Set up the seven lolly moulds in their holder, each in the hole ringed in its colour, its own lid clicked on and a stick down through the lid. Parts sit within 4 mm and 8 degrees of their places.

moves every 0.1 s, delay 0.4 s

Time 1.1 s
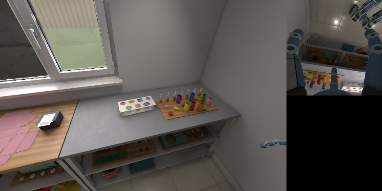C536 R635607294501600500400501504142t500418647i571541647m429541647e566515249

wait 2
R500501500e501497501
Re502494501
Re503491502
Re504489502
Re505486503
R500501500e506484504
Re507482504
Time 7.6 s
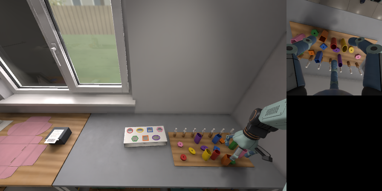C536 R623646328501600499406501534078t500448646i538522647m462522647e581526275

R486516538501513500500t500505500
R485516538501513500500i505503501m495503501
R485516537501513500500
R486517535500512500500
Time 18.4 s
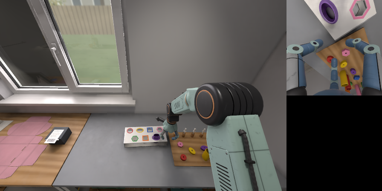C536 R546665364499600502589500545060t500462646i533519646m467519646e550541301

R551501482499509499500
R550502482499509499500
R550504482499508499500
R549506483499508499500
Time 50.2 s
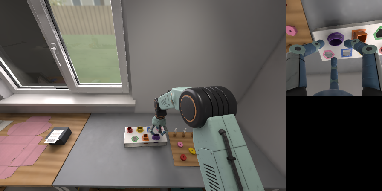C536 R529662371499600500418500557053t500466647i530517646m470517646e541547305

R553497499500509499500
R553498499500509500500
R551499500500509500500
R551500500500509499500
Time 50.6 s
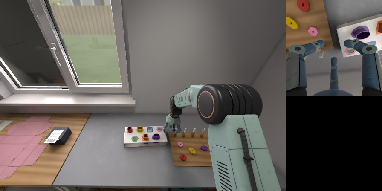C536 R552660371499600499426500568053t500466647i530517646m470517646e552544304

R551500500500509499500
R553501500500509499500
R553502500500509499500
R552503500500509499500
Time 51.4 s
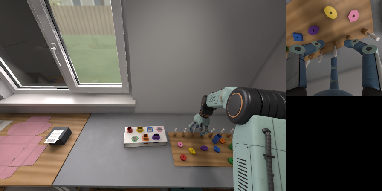C536 R598660371500600499447500585053t500466647i530517646m470517646e574548304

R550509500500507499500
R544511500500505499500
R535513500501503499500
R522512500
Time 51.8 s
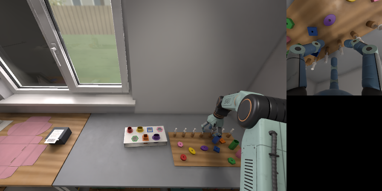C536 R620662371499600500459500591053t500466647i530517646m470517646e585554305

R511510500
R504505500500500500500
hold
R500500500
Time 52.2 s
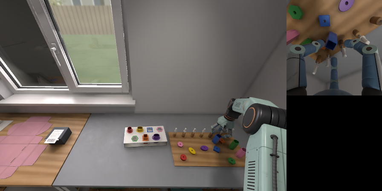C536 R638667371500600500466500594053t500466647i530517646m470517646e595564305

hold
R500501500
R499505500500498500500
R499509500500495500500
R499514500
R500516500
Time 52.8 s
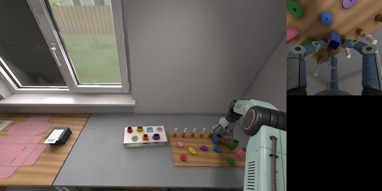C536 R640669371500600500465500594053t500466647i530517646m470517646e597567306

R500513500
R500509500
hold
hold
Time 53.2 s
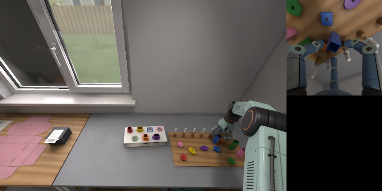C536 R639672371500600500461500592053t500466647i530517646m470517646e598569307

hold
R500500500
Rt500506500i495497500m505498500
Rt500512500i490494500m510495500
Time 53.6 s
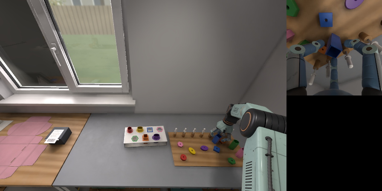C536 R639677371500600500461500592053t500466647i530517646m470517646e598572308

Rt500512500i490494500m510494500
Rt500505500m507496500
Rt500503498i496498498m504497498
Rt500506497i492496496m508496496
Rt500508496i490495495m510495495
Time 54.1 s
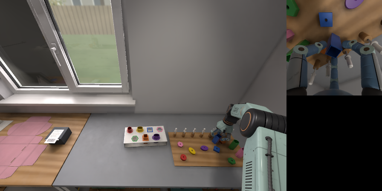C536 R639676371500600500461500592038t500474647i524514647m476514647e598572308

Rt500507497i491495496
hold
Rt500506498
hold
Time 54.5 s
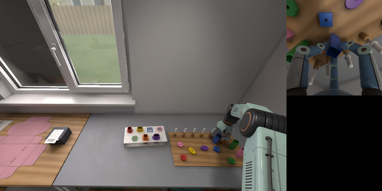C536 R639676371500600500461500592031t500477646i521512646m479512646e598572307

R500499500
R500495500
R500488500
R499477500
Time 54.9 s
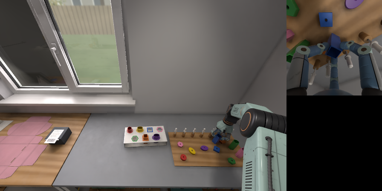C536 R639677371500600500461500592031t500478646i521511646m479512646e598572307

R497467501
R489461502
R479460503500501500500
R468464505500503500500
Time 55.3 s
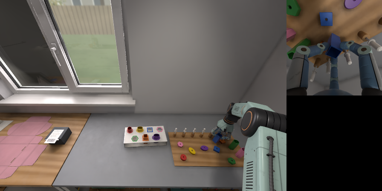C536 R639673371500600500461500592031t500478646i521511646m479512646e598570307

R459471506499504500500
R453479507499504500500
R451484508500504501500
R450489507500505501500
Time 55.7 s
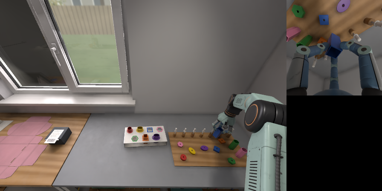C536 R633656372500600501463499593031t500478646i521511646m479512646e593560304

R449492507500505501500
R448495508500504501500
R448497509500504500500
R448499508500505500500
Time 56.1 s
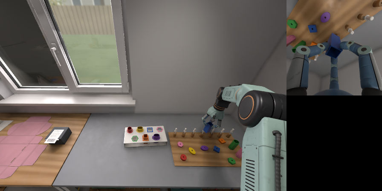C536 R613647375500600501469499595031t500478646i521511646m479512646e582550302

R448501507500505501500
R448502508500504501500
R448503509500504501500
R448505508500505501500
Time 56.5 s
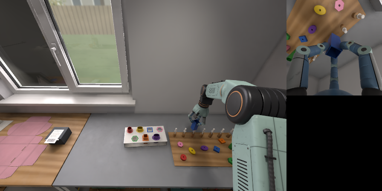C536 R590645379500600501475499597031t500478646i521511646m479512646e571545302

R448506508500505500500
R449507508500504500500
R449508507500504501500
R449509508500505501500
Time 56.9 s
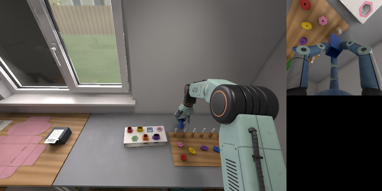C536 R567647382500600501482499598031t500478646i521511646m479512646e561545304

R450510508500504501500
R450512508501504501500
R451513507501504500500
R456514506
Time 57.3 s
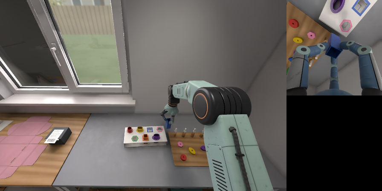C536 R544650385500600501489499599031t500478646i521511646m479512646e551548307

R464513505500501501500
R477511504i490496496
R488509502
R495505501
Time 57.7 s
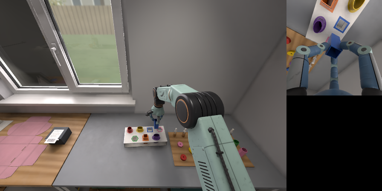C536 R525654388499600501495499600031t500478646i521511646m479512646e540555310

hold
R500500500
hold
hold
